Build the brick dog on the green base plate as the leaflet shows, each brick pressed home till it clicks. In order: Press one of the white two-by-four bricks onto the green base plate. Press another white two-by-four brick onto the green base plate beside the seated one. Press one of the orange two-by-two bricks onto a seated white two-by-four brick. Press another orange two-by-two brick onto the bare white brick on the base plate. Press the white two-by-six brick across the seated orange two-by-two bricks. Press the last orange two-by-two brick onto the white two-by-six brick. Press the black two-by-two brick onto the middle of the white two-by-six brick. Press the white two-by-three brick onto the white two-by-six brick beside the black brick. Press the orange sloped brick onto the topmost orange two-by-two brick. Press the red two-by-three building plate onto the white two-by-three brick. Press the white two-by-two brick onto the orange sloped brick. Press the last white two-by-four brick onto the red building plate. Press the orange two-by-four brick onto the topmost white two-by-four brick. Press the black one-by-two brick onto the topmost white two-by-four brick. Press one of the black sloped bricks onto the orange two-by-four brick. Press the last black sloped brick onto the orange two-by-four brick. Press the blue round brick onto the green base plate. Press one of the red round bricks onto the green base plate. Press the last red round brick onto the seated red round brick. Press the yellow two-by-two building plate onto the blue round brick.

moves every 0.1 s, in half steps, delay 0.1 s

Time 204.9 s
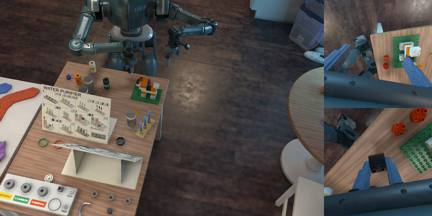C554 R455865594500600500569500428031e381806583 L524830586500600500445500416110e581797630

R510456458500586500500
R515456457500586500500
R519456455500588500500
R522460458500588500500
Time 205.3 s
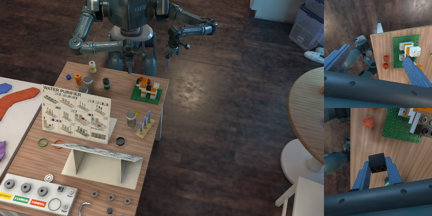C554 R457855585500600500513500401031e382804582 L524830586500600500446500416110e581797630

R526460456499586499500
R527460455499586499500
R527460455500586500500
R529464456500586500500
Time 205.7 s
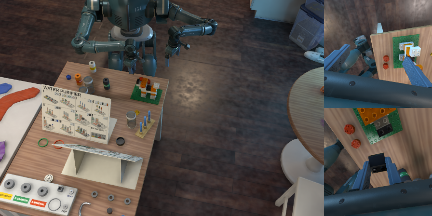C554 R461848577500600500459500409031e387800581 L524830586500600500446500416110e581797630

R530468457500586500500
R533474460499588499500
R538486464499588499500
R542498468497586500500
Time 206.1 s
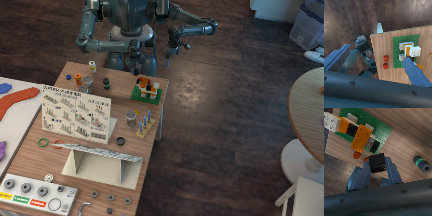C554 R469841567500600501409500458031e395797580 L524830586500600500445500416110e581797629

R547518472500584500500
R547536478500578500500
R534548480499554499500
R520546480499528499500
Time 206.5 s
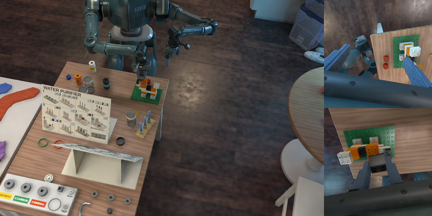C554 R478845561500600501401499514031e406798581 L524830586500600500445500416110e581797629

R506530487499512499500
hold
R500502500
hold
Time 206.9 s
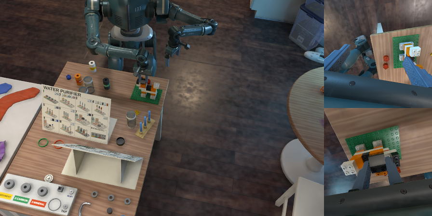C554 R480850559500600500403500523031e408801581 L524830586500600500445500416110e581797629

hold
R501502501501498501500
R501506501
R500508500
R500508500
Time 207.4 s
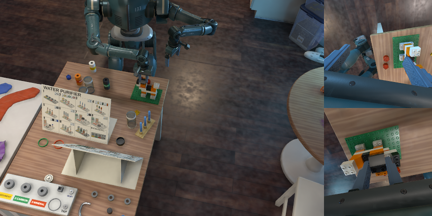C554 R480851559500600501402500522031e409801582 L524830586500600500445500416110e581797630

R500508500
R500510500
R500512500
R497512500
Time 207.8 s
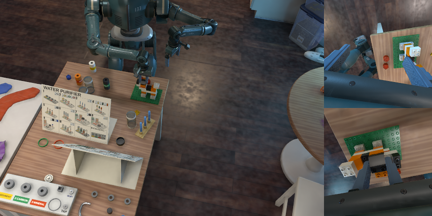C554 R480853559500600501402500522031e409802582 L524830586500600500445500416110e581797630

R499516501
R499520501
R499518501
hold
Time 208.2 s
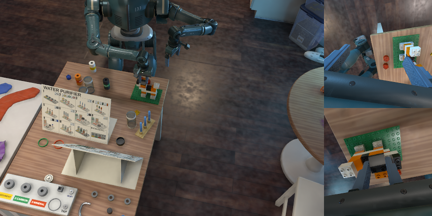C554 R480854559500600500402500522031e409802582 L524830587500600500445500416110e581797630

hold
R499518501
R499520501504500501500
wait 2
R499520501
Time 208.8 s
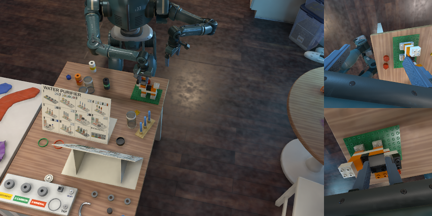C554 R480854559500600502402500522031e409802582 L524830587500600500445500416110e581797630

hold
R499520501500500503511
R499512501
R497506500
R497504500
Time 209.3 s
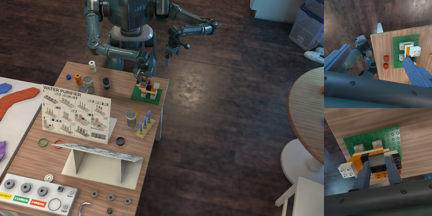C554 R480854559499600501402499522031e409802582 L524830587500600500446500416110e581797630

hold
hold
hold
hold
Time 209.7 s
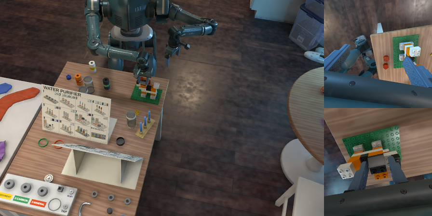C554 R480854559499600502402498522042e409802582 L524830586500600500446500416110e581797630

hold
R499476501500498500500
R490452499500496500500
R450444496500480500500
R408456492501464499500
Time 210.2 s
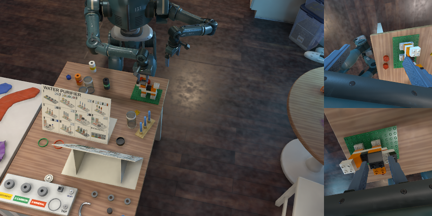C554 R478848559499600502402498519042e409800581 L524830586500600500445500416110e581797629

R379474488501454499500
R370490489501450499500
R368500492500450500500
R366504493500454500500
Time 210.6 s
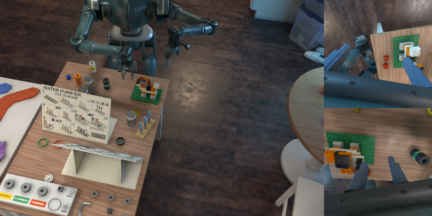C554 R453843557500600501401500485042e386797581 L524830586500600500445500416110e581797630

R365504495501458501500
R364504496501462501500
R365506500500464500500
R365508500500466500500
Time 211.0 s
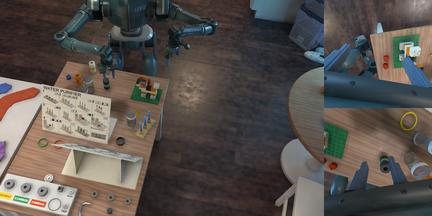C554 R428844556499600501408500460042e361798588 L524830586500600500445500416110e582797630

R365514498500466500500
R366520493500466500500
R368528489500468500500
R369534485500470500500
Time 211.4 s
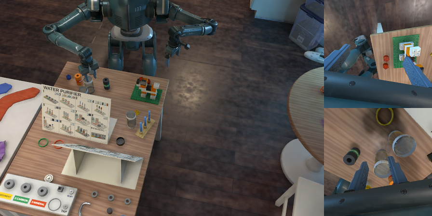C554 R396847556500600500423501436042e342798603 L524830586500600500445500416110e582797630

R373544480500470500500
R375550474499472501500
R380556473499472501500
R381560471499472501500
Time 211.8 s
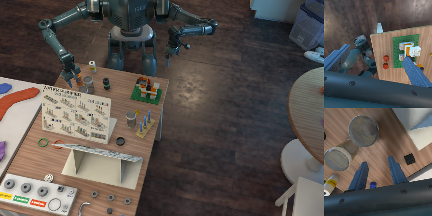C554 R370856552500600501437501422042e332799615 L524830586500600500446500416110e582797630

R385564470499474501500
R395566470499478501500
R422562476499484501500
R451552483499490501500
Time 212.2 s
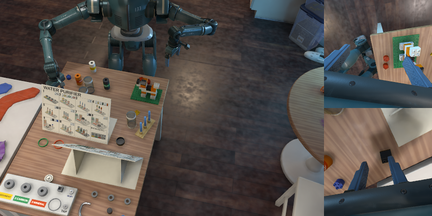C554 R346870546500600501452501413042e330802618 L524830586500600500445500416110e582797630

R480530490
hold
hold
R503500500
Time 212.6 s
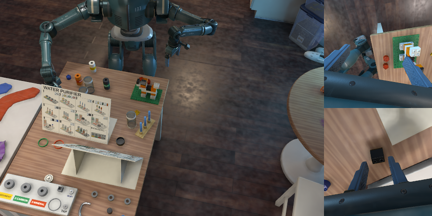C554 R342875545500600500454500411042e332804617 L524830586500600500445500416110e581797630

hold
hold
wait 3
R500520503500502500506
R499538504
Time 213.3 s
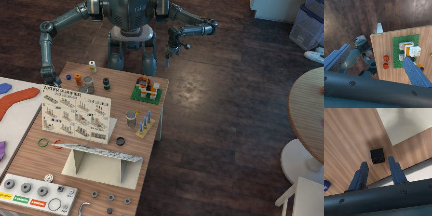C554 R342875545500600500454500411042e332804617 L524830586500600500445500416110e581797630

R499550501
R499546499
R500530500
hold
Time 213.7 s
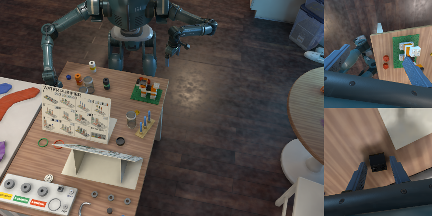C554 R342885545500600500453500412048e333808616 L524830586500600500445500416110e581797630

R500500500
hold
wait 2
R500500500500500500460
R500500500500500500460
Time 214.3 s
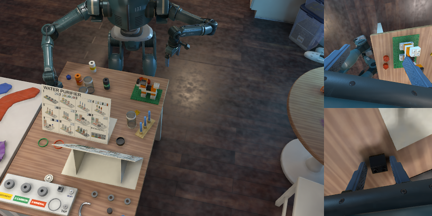C554 R342886545500600500453500412048e333808616 L524830586500600500445500416110e581797630

R500500500500500500460
R500500500500500500463
hold
hold
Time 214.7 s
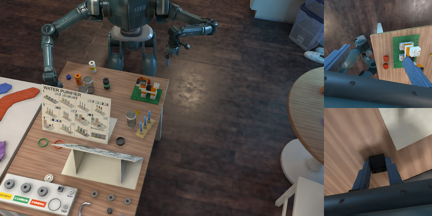C554 R342886545500600500453500412031e333808616 L524830586500600500445500416110e581797630

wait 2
R500476500
R500446500
R504412501
R515392508501496499500e482456514
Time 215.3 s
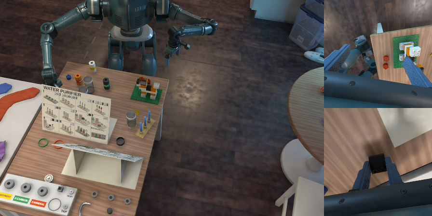C554 R342878545500600500453500412031e332806617 L524830586500600500445500416110e581797630

R542390519501484499500
R571404531501472499500
R596430543501462501500
R609452549501456501500
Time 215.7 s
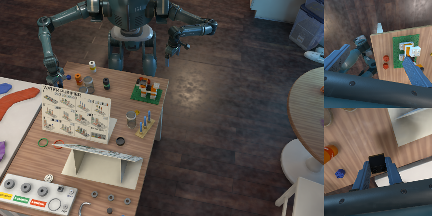C554 R350859548500600500463500407031e329798620 L524830586500600500445500416110e581797630

R616470553501454499500
R621480554501454499500
R622486553501452499500
R623486551501452499500
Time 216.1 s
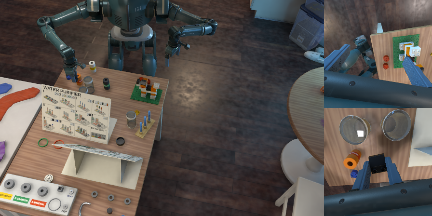C554 R377850560500600500499500400031e329797619 L524830586500600500445500416110e581797630

R623484548501452499500e535498448
R626484543501452499500
R627484535501452501500
R626484527501452501500
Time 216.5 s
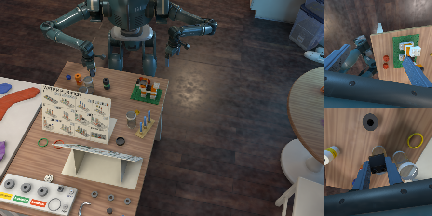C554 R403847569500600500533500406031e336797608 L524830586500600500445500416110e581797629

R627484517500452500500
R629484508500454497500
R630484501500454500500
R630484496500454500500
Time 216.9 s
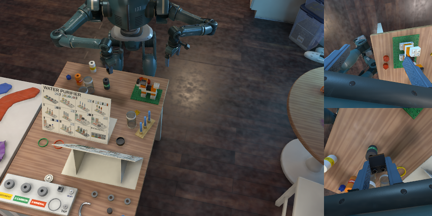C554 R430844572500600501563501423031e355798592 L524830586500600500445500416110e581797629

R630484493499452499500
R628484491499452499500
R628486491499454499500
R628494491499454499500
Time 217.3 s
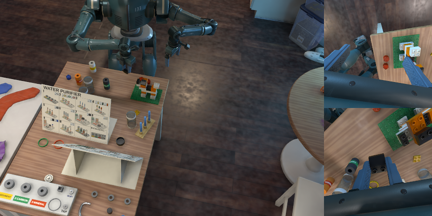C554 R457840571499600500586501449031e381796581 L524830586500600500445500416110e581797629

R621514490499456499500
R608534490499460499500
R566550492499476499500
R525556496
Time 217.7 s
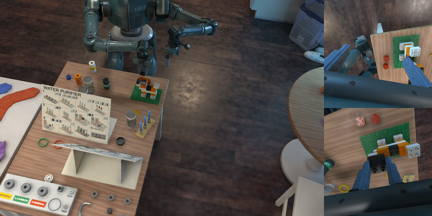C554 R481844569499600501597501476031e406795580 L524830586500600500445500416110e581797629

R500538497
R499516499
hold
hold
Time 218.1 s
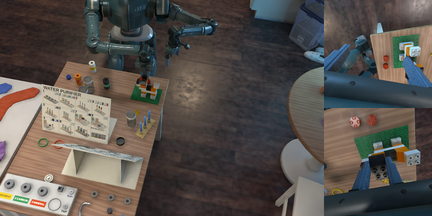C554 R482851569500600500597500477031e408798581 L524830586500600500445500416110e581797629

R498502493503500500500
R498504487
R499506489
R501504493501498501500
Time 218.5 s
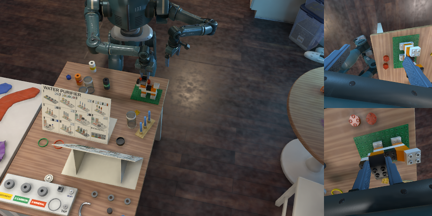C554 R482851567500600501597500477031e409799581 L524830586500600500445500416110e581797630

R498506496
R499508499500500500500
R500510500
R500508500
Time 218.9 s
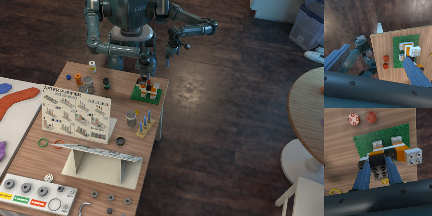C554 R482853567500600502598501478031e409799581 L524830586500600500445500416110e581797630

R500512500
R499516499
R499520499
R499522499
